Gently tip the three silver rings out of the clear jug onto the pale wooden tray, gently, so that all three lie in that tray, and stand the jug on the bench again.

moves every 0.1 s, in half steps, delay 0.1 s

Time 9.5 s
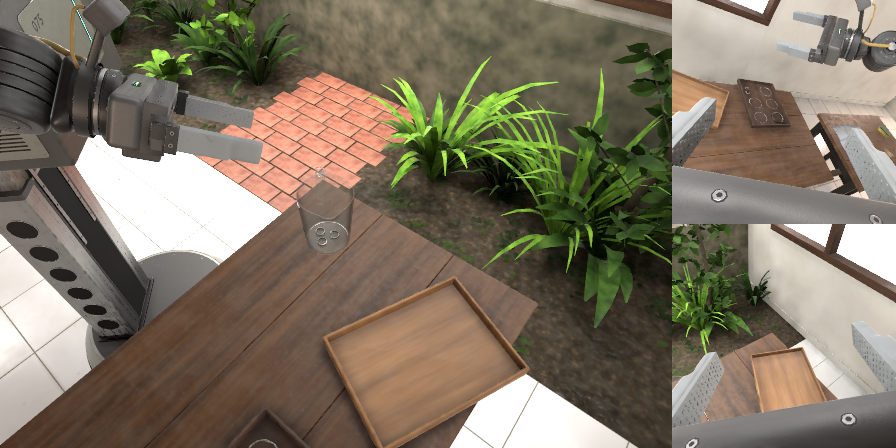C549 R479570342592537512526466410110e380543282 L447559420528530409412471464110e445570532

hold
Re495492503
Re487478508
Re478464513
Re475456519
R498502500e475462517
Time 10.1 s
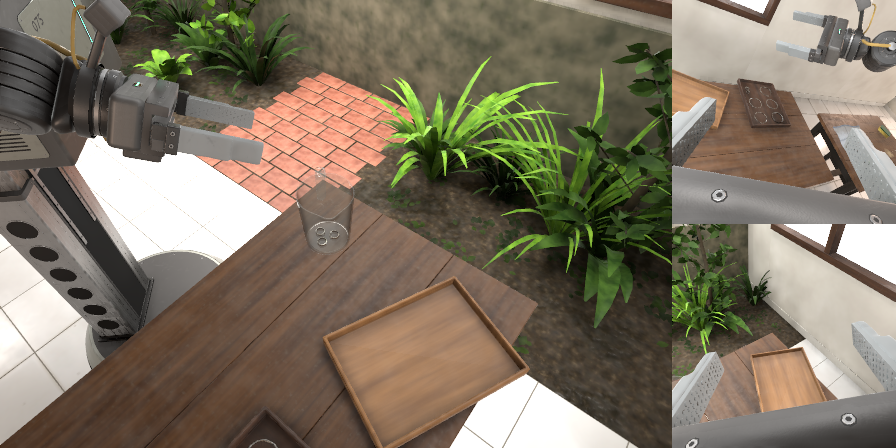C549 R479570342592537512526466409110e377537284 L447559420528530409412471464110e445570532

R494524497500490502500e482530485 L497498504
R493554495499478504500e493614452 L499498508
R495586507499466506500 L498496512
R503606525499460510500e522654457 L498496514
R510606546494460511500e544628478 L497494524
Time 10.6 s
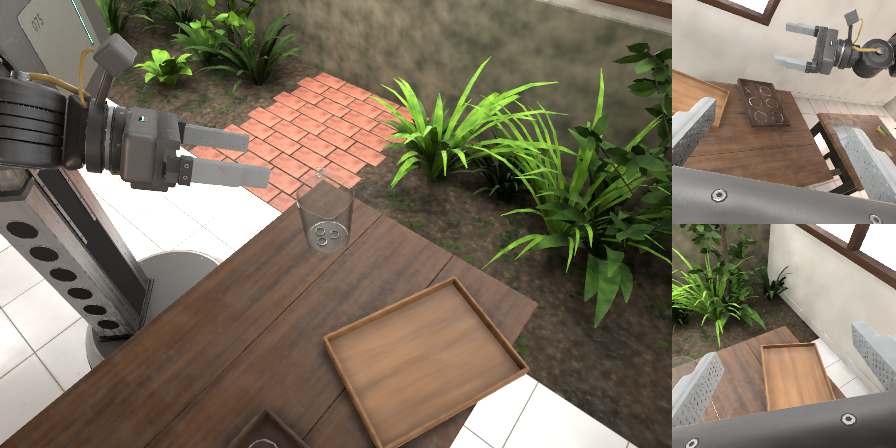C549 R478583343587540528543467416110e377560277 L447559421528530409412471464110e444570534

R516592559492464511500e579636495 L495492536
R518576569490470511500e617666517 L494488546
R522566572488476510500e634654535 L494486546
R529566581484478512500e653620560 L492488543
R532568600480476515500e654564570 L491488547
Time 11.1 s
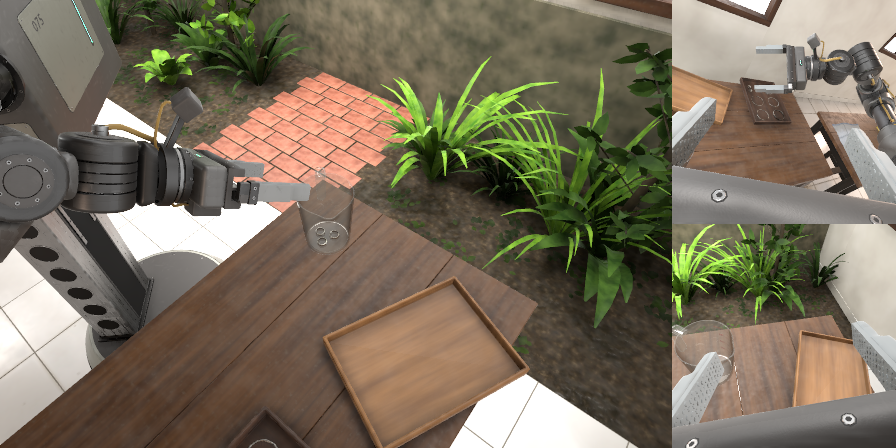C549 R483602358574550544564465432110e402592281 L445556431528530409412471463110e440569543

R534570618475474517500e651520578 L490486553
R532568628471474516500e644482585 L492486557
R530568628469476516500e636462592 L490486553
R527566623467478518500e631442603 L491486547
R521568622463478519500e627430619 L490488543
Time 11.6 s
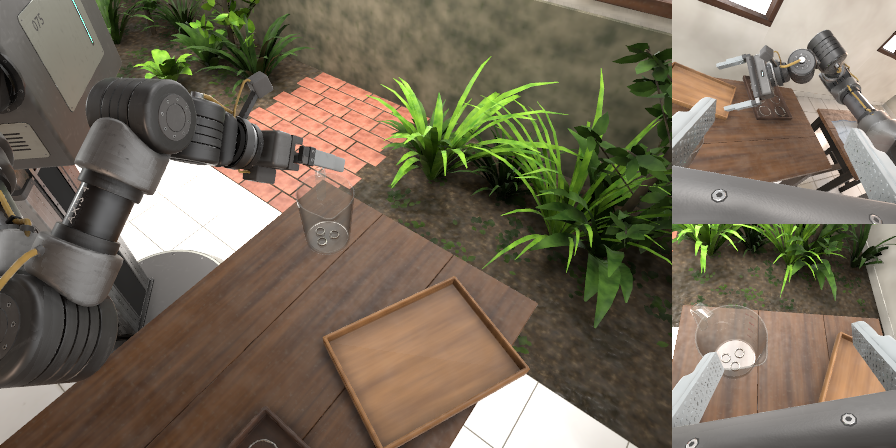C549 R490618387557569545581462455110e435590302 L443553443528529409412471463110e433569554

R517566622459476518500e618414634 L492488541
R511568621455474520500e605406654 L493490537
R505568620451474521500e591394672 L495490534
R498568611448474523500e572396690 L495494523
R492566598448476525500e550406703 L496496518
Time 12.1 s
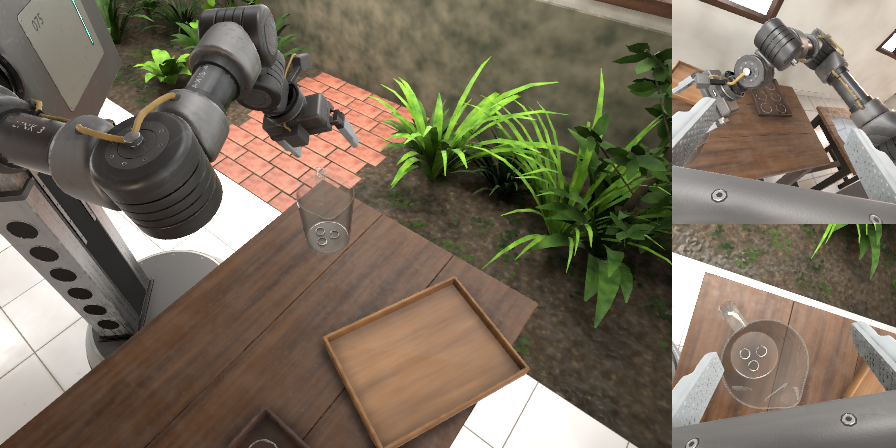C549 R493634415536590525593466486110e459568339 L442551451528530409412471463110e428570561

R486562585448478525500e527420710
R479556574448478527500e507442711
R473552563448480527500e488462712
R471546550448482527500e471482706 L500500500
R470536538454488524500e460498680
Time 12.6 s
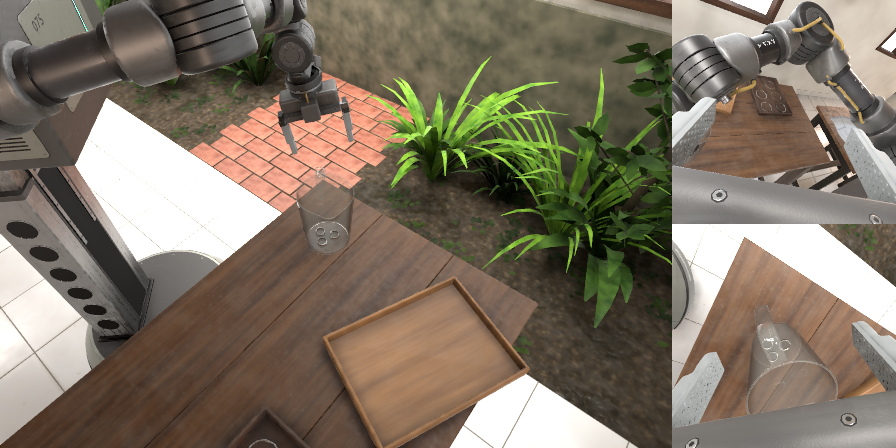C549 R488647432514598488598487513110e460556387 L441550452528530409412471464110e427570562

R474526527463490521500e457508645
R482516516478494513500e471514591
R491508505489498507500
hold
hold
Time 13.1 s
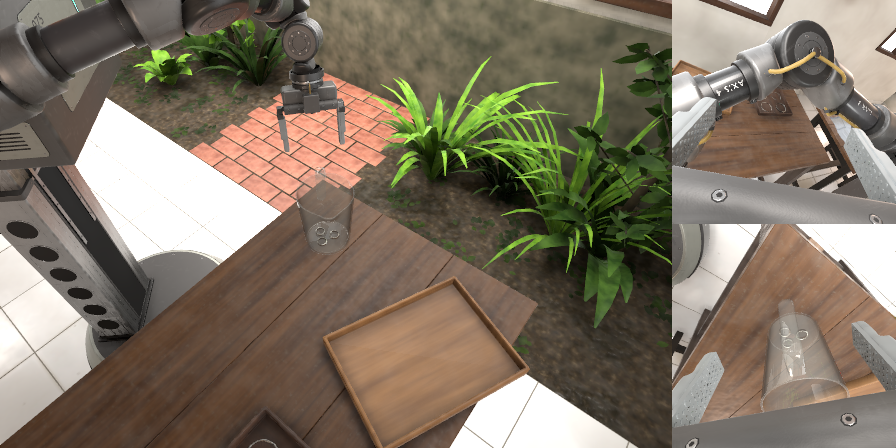C549 R485651436505596471598500518110e454558408 L441550452528529409412471464110e427570562

hold
R504508482500500500460
R509518465500500500460
R513542451500502500460
R513562453502502500460
